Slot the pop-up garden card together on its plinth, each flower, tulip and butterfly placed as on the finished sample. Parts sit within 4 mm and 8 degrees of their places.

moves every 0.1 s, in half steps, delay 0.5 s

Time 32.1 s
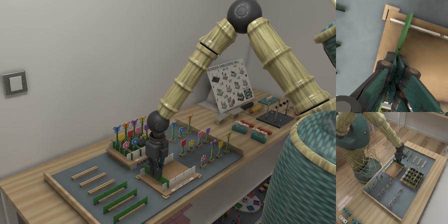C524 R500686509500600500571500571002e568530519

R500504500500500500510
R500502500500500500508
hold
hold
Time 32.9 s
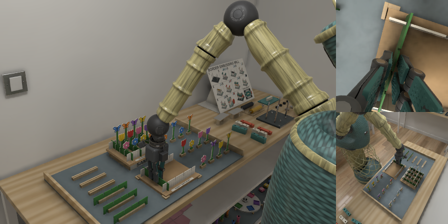C524 R500690510500600499571500571015e565532519

R482452489500514500500e514478488
R466478481500528500510
R456496479500536500500
R458498479500536500500
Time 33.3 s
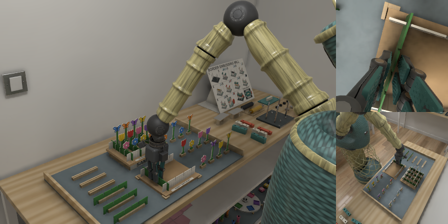C524 R500690510500600500570500571014e565532519

R466498481500536500500
R469498483500536500500
R467500483500536500500e472502468
R467500483500536500500e475504470
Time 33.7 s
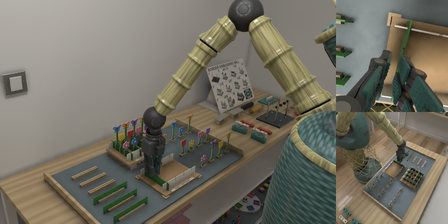C524 R495681507500600500580500560021e568528516

R471500485500536500500
R471498485500536502500
R471498485500536502500
R471500485500536500500
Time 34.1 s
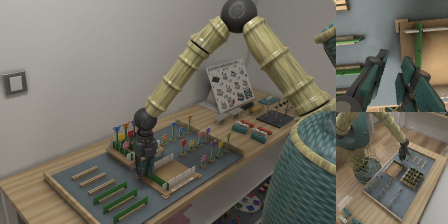C524 R487681503500600500593500536024e560527507

R471502485500536500500
R471500485500536500500
R469498483500536500500e478506467
R471500483500536500500e479508469
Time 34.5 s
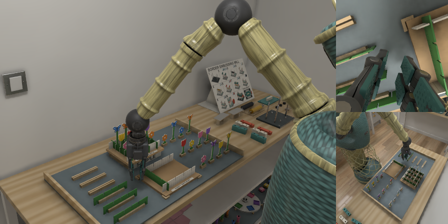C524 R480681500500600500600500510024e555528500

R469502485500536502500e478508465
R469502485500536502500e475508462
R466500481500536500500e475510462
R466502479500536500500e475512460
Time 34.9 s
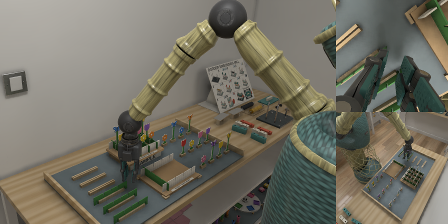C524 R475681497500600500599500486024e549529491

R462504480500536500500e475516460
R462508480500536500500e474518464
R471518485500528500500e477522484
R480524489500518502500e485522505
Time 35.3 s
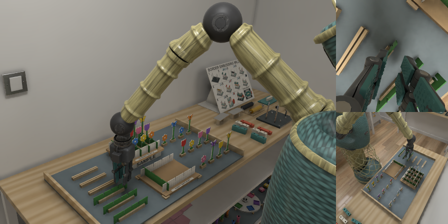C524 R467681493500600500590500456024e544531484

R491518495500510502500e491516510
Re499504504
hold
hold
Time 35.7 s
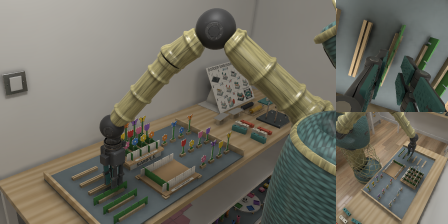C524 R459683489500600500575500434024e538534476

R500516500
R500530500500500500490
R500534498
R498524498
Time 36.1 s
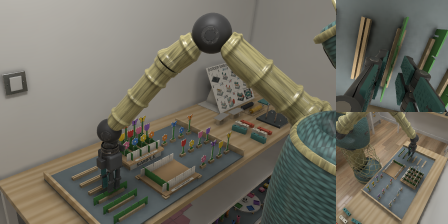C524 R457686488500600500571501429024e536538476

R500514500
hold
hold
R502498498500500500486
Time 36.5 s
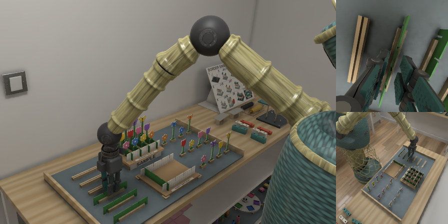C524 R457690488500600500571501429015e535540476

hold
hold
R500500500
hold
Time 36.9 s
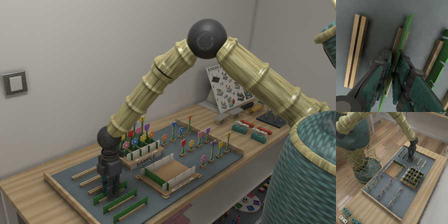C524 R457693488500600500571501429014e533542476

hold
R500470500500498500500
R502442502500492500500e527464506
R516434510500480500500e538456520
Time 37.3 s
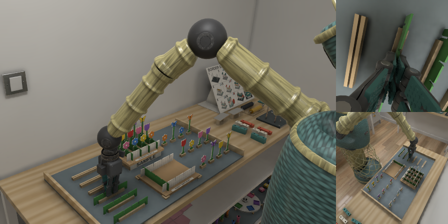C524 R457692488500600500571501430002e533542476

R529446517500470500500e542460532
R538464522500466500500e541466540
R541478526500464498500e538474544
R543486525500462498500e536480545
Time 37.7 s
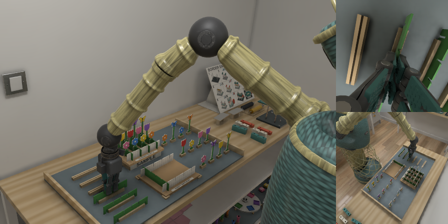C524 R457691488500600500571500430002e534540476

R541490526500462500500e536484545
R541492526500464500500e533486543
R540494524500464500500e532490543
R538496522500464500500e529492542
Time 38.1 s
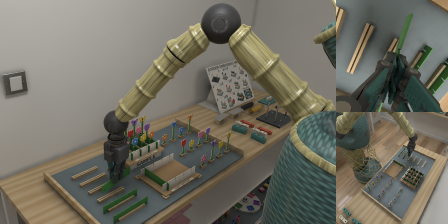C524 R463679491499600500583501445002e543531482

R536498522502464498500e529494542
R538498524502464498500e531496541
R536500522500464500500
R538500522500464500500
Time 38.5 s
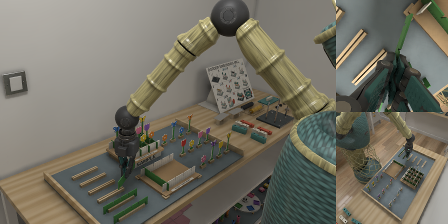C524 R473676497499600500596501473002e551528492

R538498522500464498500
R538500522500464498500
R538500522500464500500
R540500524500464500500
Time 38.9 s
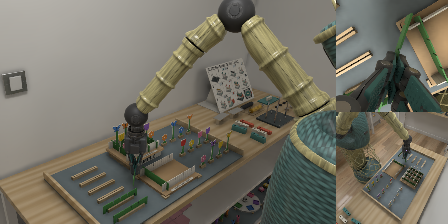C524 R481676502499600500600501501002e557526501

R541498526500464500500e542502546
R543500525500464498500e542504548
R545502527500464500500e544502543
R549502528500464500500e548502543
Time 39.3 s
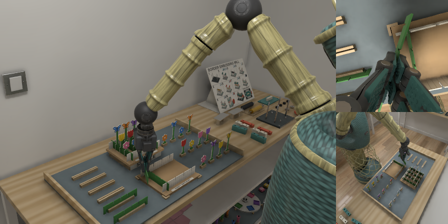C524 R489676507500600500596500528002e565525510

R549504528502466500500e547504541
R538512522502476498500e530508532
R523520514500486498500e509510519
R509516505
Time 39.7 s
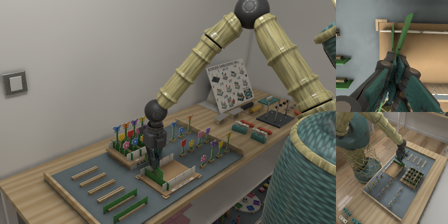C524 R498676513500600499585501553002e574526519

R504506499500498500500
hold
hold
R498500500
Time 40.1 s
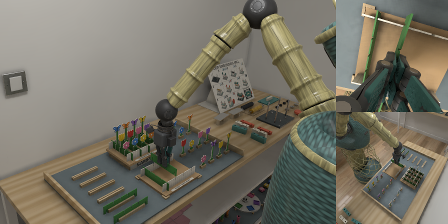C524 R508678518500600500572500570002e583527528

R498504500
R502506500
R502510500
R500510500
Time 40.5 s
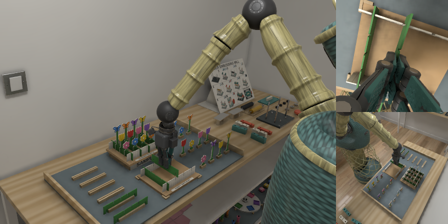C524 R509679518500600499570500571002e583527528

R500510500
R500510498
R500512498
R500512500
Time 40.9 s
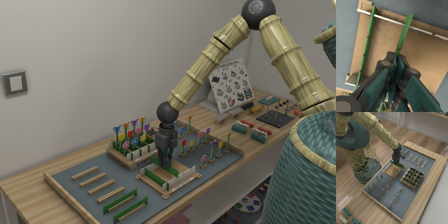C524 R509680519500600499570500571002e582528528

R500510500
R500510500
R500510498
R500512498
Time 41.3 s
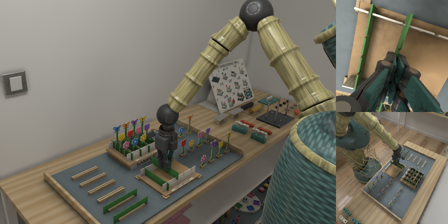C524 R509683518500600499570500571002e580529528

R500512500
R500512500
R500510500
R500510500
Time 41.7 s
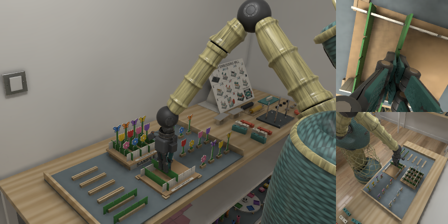C524 R509685519500600499570500571002e579530528

R500510500
hold
R500502498500500500510
R500500498500500500508
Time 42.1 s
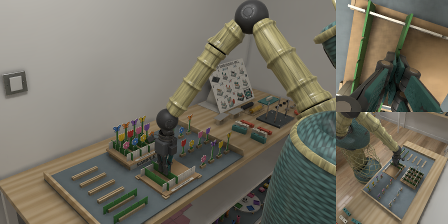C524 R508688518500600499570500571002e577531528

hold
R500500500
hold
hold
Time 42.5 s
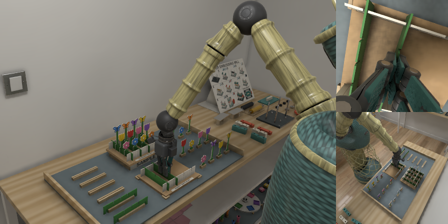C524 R508690519500600499570500571003e575532528

R500470500e523486506
R497444496500502500500e539474502
R483450483500514500500e513474482
R468478465500528500510e475484462
R457492459500536500500e458488452
R461498460500536500500e455490451
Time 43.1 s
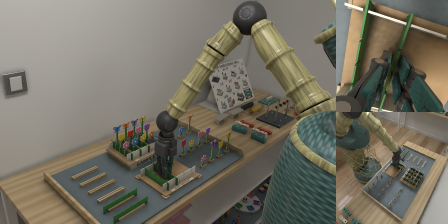C524 R508690519500600499570500571014e575532528

R468498465500536500500e458492452
R470498466500536500500e462494456
R468500467500538500500e466494455
R468500469500536502500e468496455
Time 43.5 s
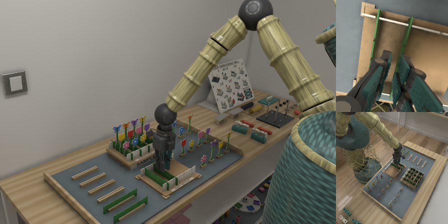C524 R505681515500600499577501563014e577528524

R471498470500536502500
R473498470500536500500
R473500470500536500500
R471502470500536500500
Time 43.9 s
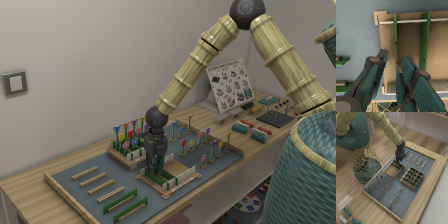C524 R497681507500600500592500540024e568526514

R473500470500536500500
R473500470498536500500
R473500470498536502500e478502463
R471500470500536502500e475502460
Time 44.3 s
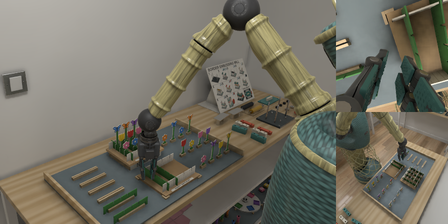C524 R492681501499600500599501516024e561525503

R470500468500536500500e474504454
R470502466500538500500e474506452
R468502467500538500500
R468502465500536500500
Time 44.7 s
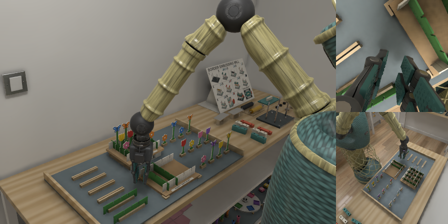C524 R485681494500600500599500486024e554525493

R465504461500536500500
R465510461500534500500
R471518470500526502500
R483526481500518502500
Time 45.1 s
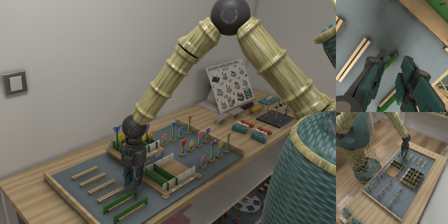C524 R478681487499600500591501459024e549526483

R492518491
hold
hold
hold
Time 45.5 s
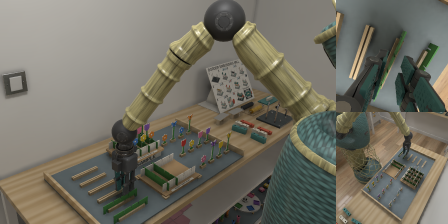C524 R471682480500600501577500436024e543528472

R500514500498500498500
R500530500498500498490
R500534500e484522511
R500526500e487518508
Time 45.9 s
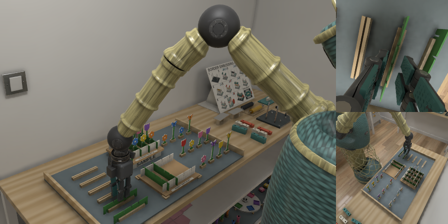C524 R468686477499600501571501430024e539531468

R500512500
hold
hold
R500500500500500500486
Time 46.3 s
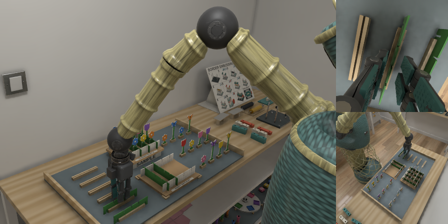C524 R468689477500600500571500430021e538533469

hold
hold
hold
hold
